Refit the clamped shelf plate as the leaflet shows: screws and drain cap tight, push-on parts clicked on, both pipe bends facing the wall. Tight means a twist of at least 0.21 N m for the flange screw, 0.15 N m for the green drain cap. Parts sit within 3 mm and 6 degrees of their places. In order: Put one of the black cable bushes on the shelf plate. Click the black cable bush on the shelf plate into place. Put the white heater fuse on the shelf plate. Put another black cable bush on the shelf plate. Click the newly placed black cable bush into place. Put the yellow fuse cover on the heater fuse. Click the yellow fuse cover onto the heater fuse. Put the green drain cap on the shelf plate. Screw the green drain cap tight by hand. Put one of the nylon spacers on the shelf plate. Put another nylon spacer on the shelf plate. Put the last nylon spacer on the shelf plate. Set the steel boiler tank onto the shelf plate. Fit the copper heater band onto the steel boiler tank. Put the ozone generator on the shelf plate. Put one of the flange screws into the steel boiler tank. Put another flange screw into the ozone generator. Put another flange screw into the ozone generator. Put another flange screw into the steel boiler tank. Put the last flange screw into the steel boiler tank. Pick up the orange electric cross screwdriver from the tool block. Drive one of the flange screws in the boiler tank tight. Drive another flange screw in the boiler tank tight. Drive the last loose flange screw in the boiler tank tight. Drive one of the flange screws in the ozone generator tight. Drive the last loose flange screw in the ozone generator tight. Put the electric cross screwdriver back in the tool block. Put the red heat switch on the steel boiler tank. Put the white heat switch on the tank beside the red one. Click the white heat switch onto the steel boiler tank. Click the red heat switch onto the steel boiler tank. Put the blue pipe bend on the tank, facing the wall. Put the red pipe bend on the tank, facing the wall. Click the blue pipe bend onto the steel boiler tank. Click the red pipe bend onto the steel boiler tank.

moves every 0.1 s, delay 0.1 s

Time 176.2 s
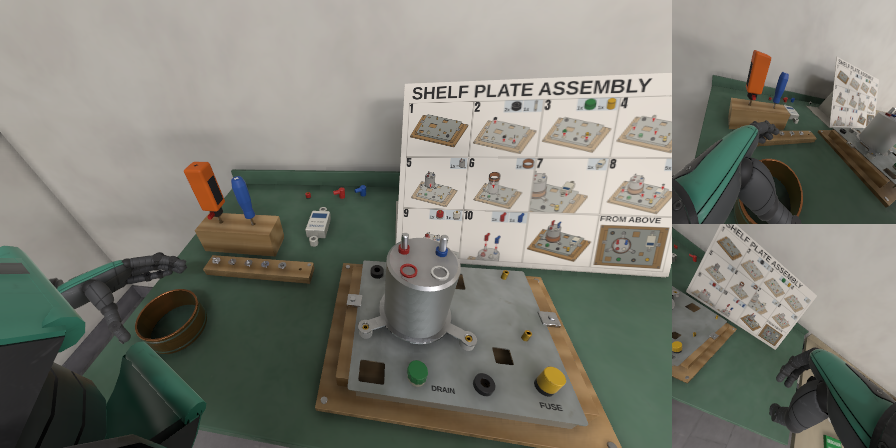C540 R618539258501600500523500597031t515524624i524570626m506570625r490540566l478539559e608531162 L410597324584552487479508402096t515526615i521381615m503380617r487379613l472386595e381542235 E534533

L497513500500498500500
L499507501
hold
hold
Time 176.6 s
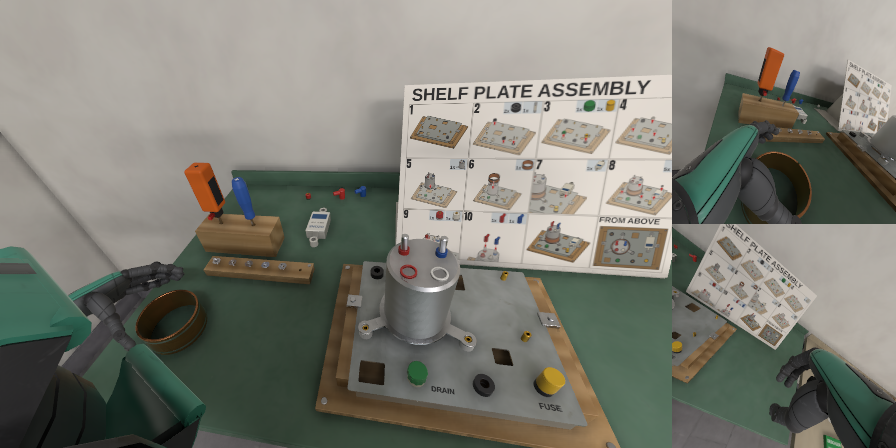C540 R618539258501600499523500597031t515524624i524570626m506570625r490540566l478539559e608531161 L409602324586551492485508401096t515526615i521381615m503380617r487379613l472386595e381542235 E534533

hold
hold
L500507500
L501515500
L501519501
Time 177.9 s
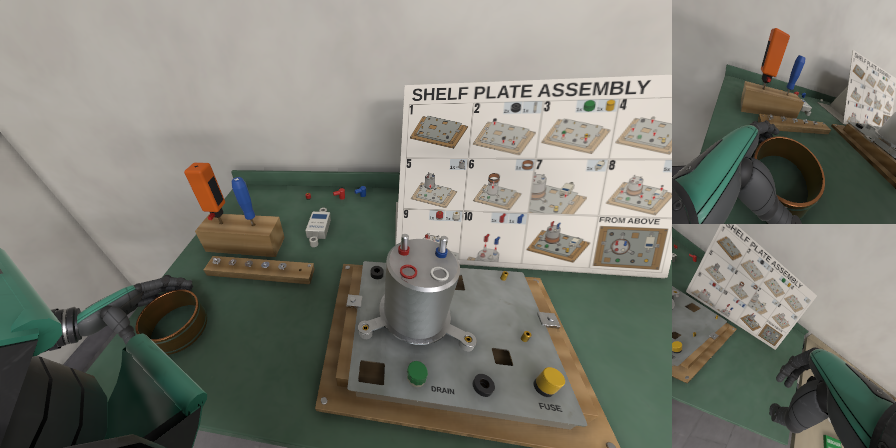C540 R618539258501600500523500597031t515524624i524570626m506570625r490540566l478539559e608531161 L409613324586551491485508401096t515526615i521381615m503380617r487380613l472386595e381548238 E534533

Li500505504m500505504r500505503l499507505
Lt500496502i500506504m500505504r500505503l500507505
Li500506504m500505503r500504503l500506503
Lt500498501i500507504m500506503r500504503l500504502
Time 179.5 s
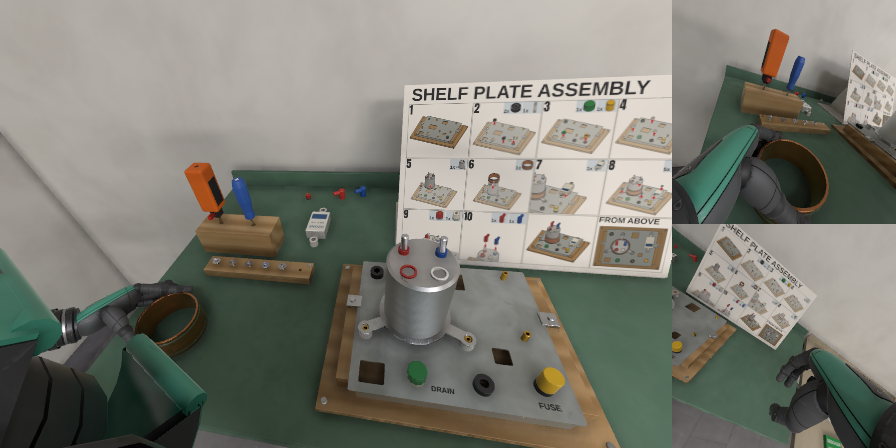C540 R618539258501600500523500597031t515524624i524570626m506570625r490540566l478539559e608531162 L409612324586551492485509401096t515517620i522392623m504399625r488401621l472401605e381548238 E534533

Li498518505m500509501
hold
hold
L500489500
L503478501499501500500t498476503m500512500r500505501
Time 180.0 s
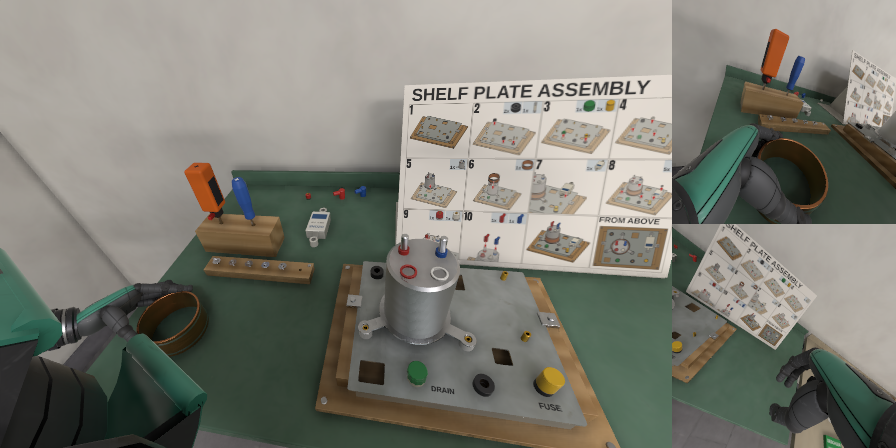C540 R618539258501600500523500597031t515524624i524570626m506570625r490540566l478539559e608531162 L409612324585551491485508401096t516515622i522390623m504397625r487400621l472401605e381548238 E534533

L515471502499503500500e498480498
L528469503500506500500t497480502i499520505m502515500r501507501e498481500
L539470504500508499500e498484503
L543471506500509499500i498516504m503517501r501507501e497485508
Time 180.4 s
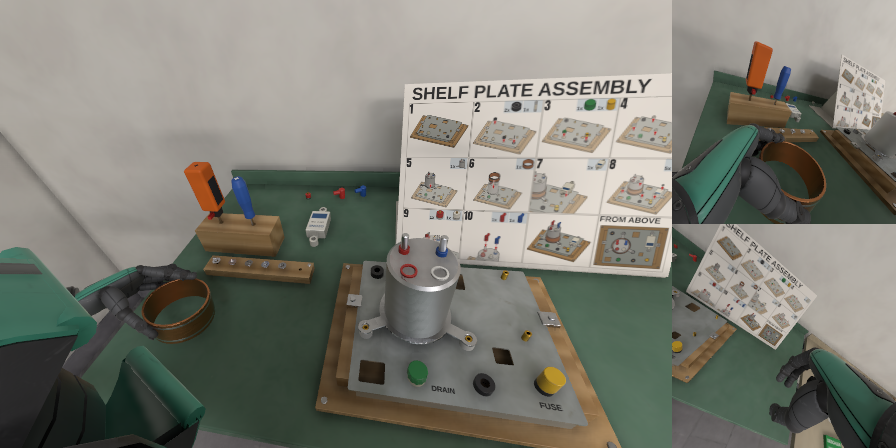C540 R618539258501600499524500597031t515524624i524570626m506570625r490540566l478539559e608531162 L416600325584552486479508402096t517510623i522403627m502395625r487400621l472401605e381541237 E534533

L545472506500509499500t495484501e497492509
L545471506500509500500r501508502e498499508
L545471505500509500500e498500511
L545472505500509500500t495486501e498505515
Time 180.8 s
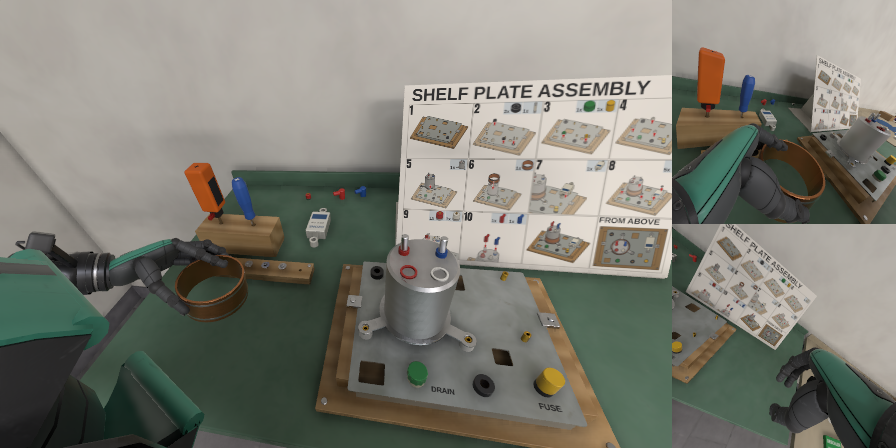C540 R618539258501600499523500597031t515524624i524570626m506570625r490540566l478539559e608531161 L436588328582551475466507406090t516508623i520413629m503393625r487398621l472401605e379537240 E534533

L545472506500509499500r501508502e497505518
L545471506501509499500e497508521
L545471505501509499500e497505525
L545472505500508500500e499505531
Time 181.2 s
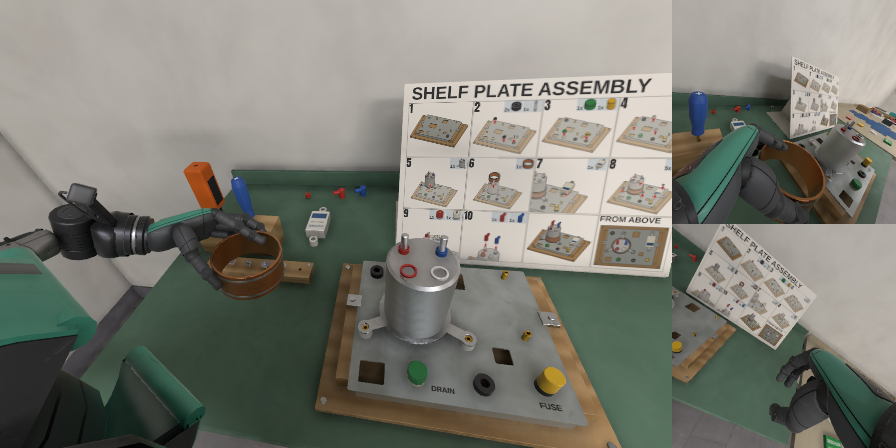C540 R618539258501600500523500597031t515524624i524570626m506570625r490540566l478539559e608531161 L455576329578551464454508412090t515509623i520413629m504394625r488398622l472401605e378539248 E534533

L545473505500508500500t496486501r500506501e500505534
L545472506500509500500e502501540
L545471506500509499500e504496543
L545472505500509499500e508495546
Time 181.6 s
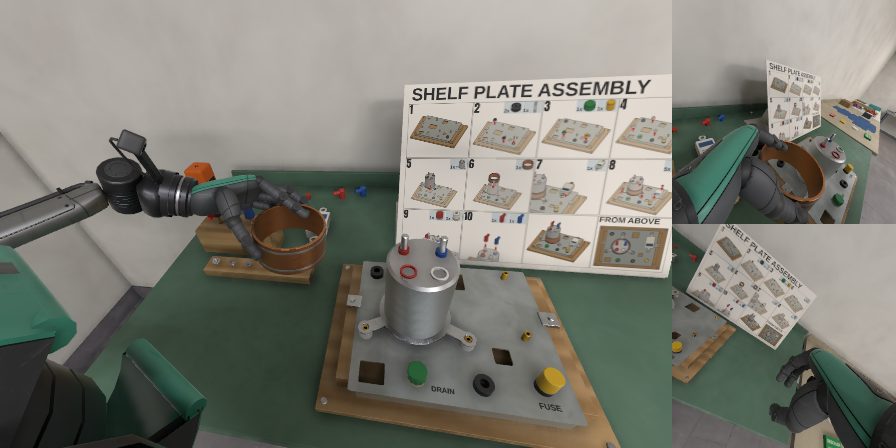C540 R618539258501600500523500597031t515524624i524570626m506570625r490540566l478539559e608531161 L474565332572552453442507419090t514509623i520413629m504394625r487398622l472401605e378540263 E534533

L546473503500509500500
L547475501500509500500
L548480495500509500500t497487501m501520501r500507501
L549485489500509499500
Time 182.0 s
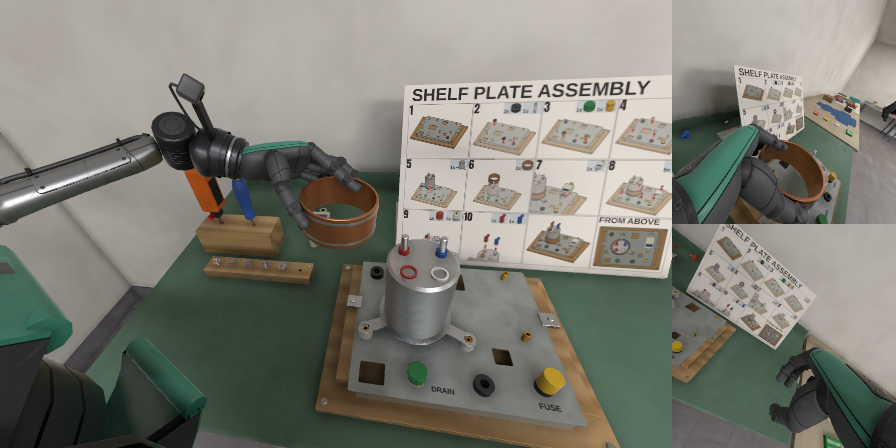C540 R618539258501600499523500597031t515524624i524570626m506570625r490540566l478539559e608531161 L493554333565551444431507428090t514509623i520413629m504394625r487398622l472401605e383538283 E534533

L549492483500508499500
L547496480500508500500
L542499479500508500500
L534501482500507499500
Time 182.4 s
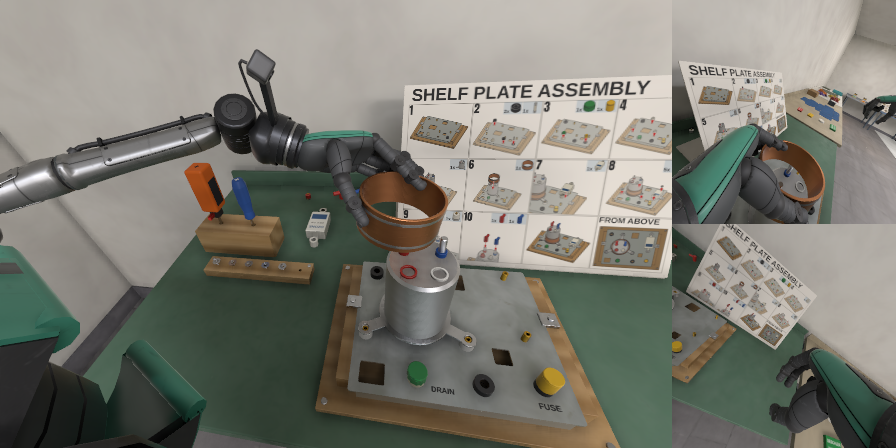C540 R618539258501600499524500597031t515524624i524570626m506570625r490540566l478539559e608531161 L513551325557551436422507437090t514509623i520413629m504394625r487398622l472401605e392535300 E534533

L521506488
L509509495500501500500
L502507498t498487501m502521501r500508501
hold
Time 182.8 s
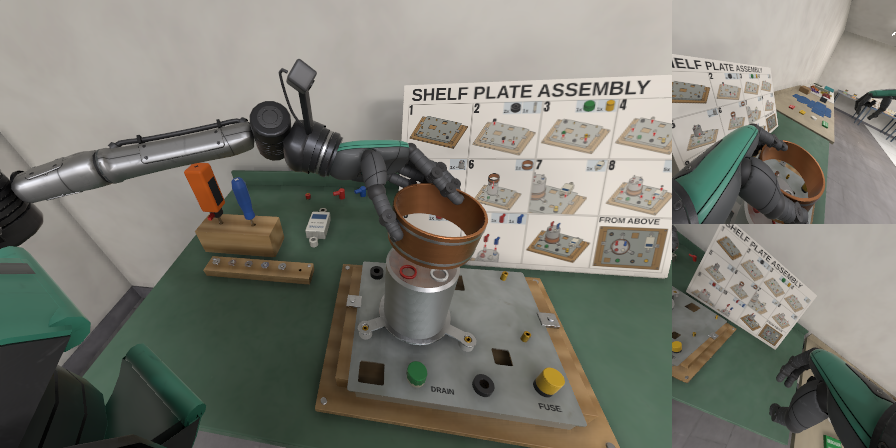C540 R618539258501600499523500597031t515524624i524570626m506570625r490540566l478539559e608531161 L521554321553551433419507441090t514509623i520413629m504394625r487398622l472401605e398535307 E534533

hold
hold
L500509500
L501518499
L501520499501500499500
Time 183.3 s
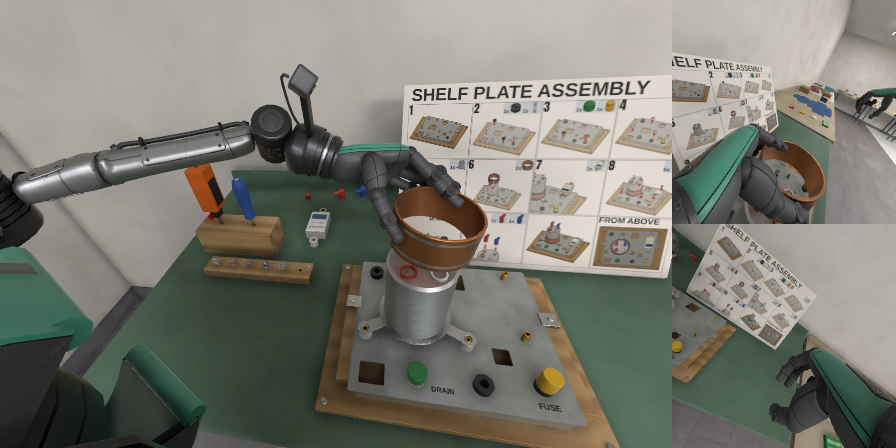C540 R618539258501600500523500597031t515524624i524570626m506570625r490540566l478539559e608531161 L521555321553551433419507441090t515509623i520413629m504394625r487398622l472401605e398535308 E534533

L500518499
L500515499
L500513499
L500511500
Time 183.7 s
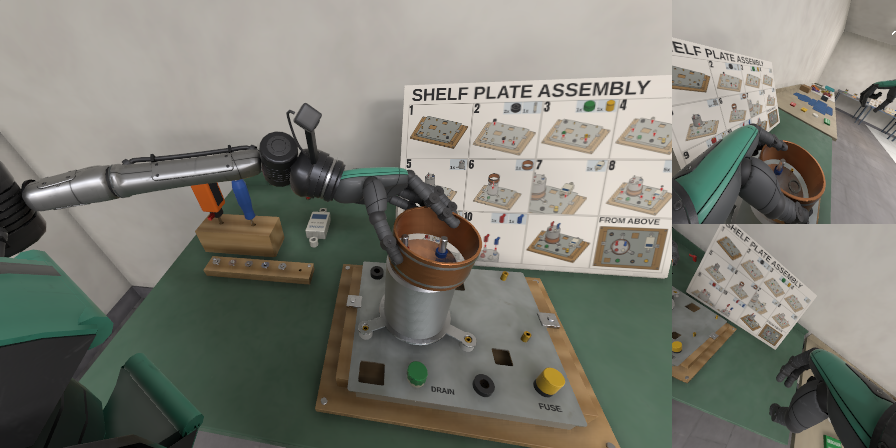C540 R618539258501600499523500597031t515524624i524570626m506570625r490540566l478539559e608531161 L522563321554551433419508441090t515509623i520413629m504394625r487398622l472401605e399536308 E534533

L500510500
L500510500
L500511500
L500509499
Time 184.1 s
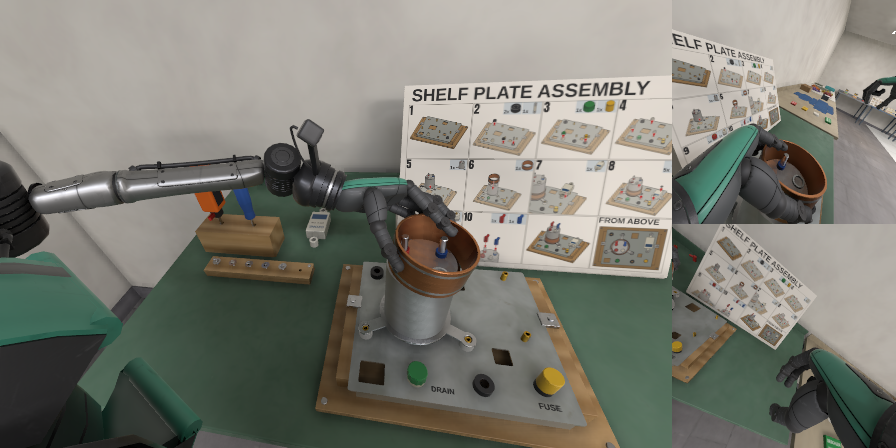C540 R618539258501600500523500597031t515524624i524570626m506570625r490540566l478539559e608531162 L522567321554551433420508441090t521509623i520413629m505394625r487399622l472401605e399537308 E534533

L500504500t490486501m501520501r502507501
hold
hold
hold
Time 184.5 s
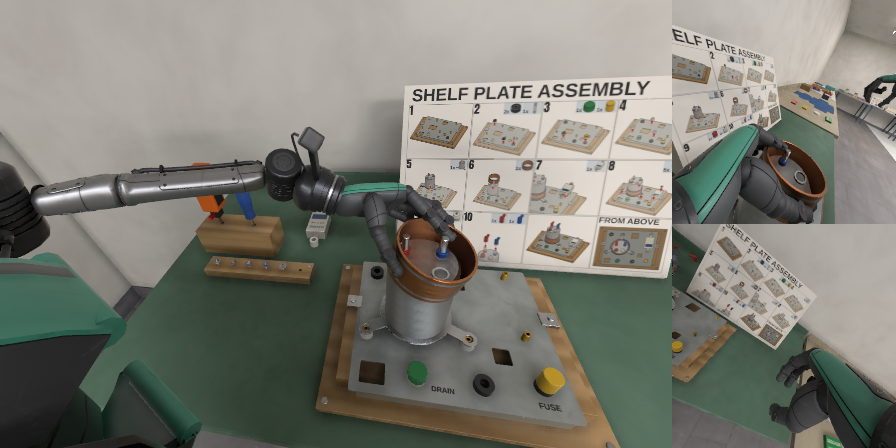C540 R618539258501600500524500597031t515524624i524570626m506570625r490540566l478539559e608531162 L522569321554551433420508441091t521510623i520413629m506395625r488400622l472401605e399537309 E534533

L500491500t488485501
L500480500
L500473500500500500500
L500473500
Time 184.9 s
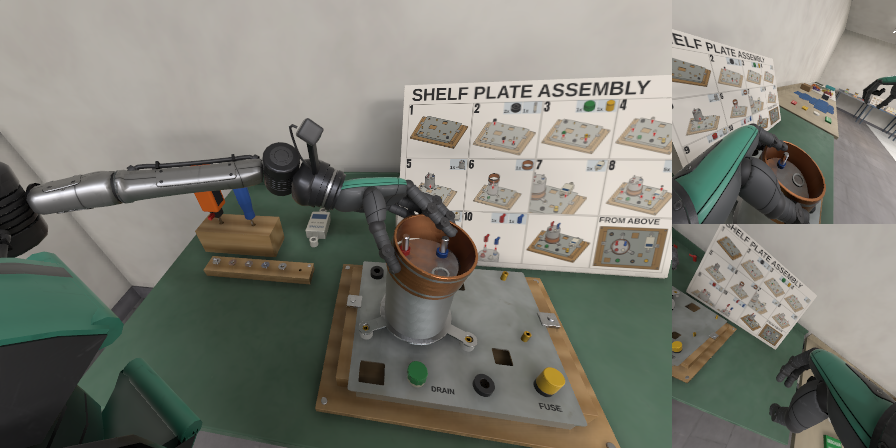C540 R618539258501600499523500597031t515524624i524570626m506570625r490540566l478539559e608531161 L522565321554552433420508441091t514510623i520413629m505395625r488399622l472401605e399537308 E534533

L498474500
L494476500t497485501m500519501
L485483499500499499500
L473492497499498498500
